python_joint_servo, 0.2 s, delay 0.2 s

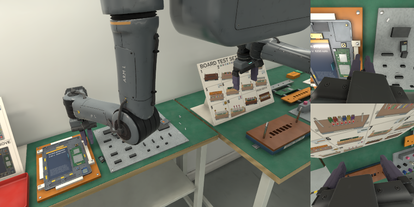R joints -35 10 7 135 3 -100 -1, 238 -351 175, 1 -21 -98, -4 -98 20, 94. L joints -3 1 24 90 -32 -87 -3, 384 367 39, -1 1 -100, -19 -98 0, 14. Torso joints 598. Base. Camera -362 405 587, 78 -38 -49, -46 -89 -6
right.servo_j([-0.604, 0.171, 0.131, 2.349, 0.047, -1.748, -0.017])
right.gripper.move(0.094)
left.servo_j([-0.053, 0.011, 0.413, 1.572, -0.550, -1.526, -0.049])
left.gripper.move(0.014)
torso.move(0.598)
base.move(0.000, 0.000, 0.000)

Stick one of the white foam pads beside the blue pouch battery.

right.servo_j([-0.606, 0.171, 0.131, 2.349, 0.048, -1.747, -0.018])
left.servo_j([0.143, 0.081, 0.214, 1.344, -0.612, -1.482, -0.168])
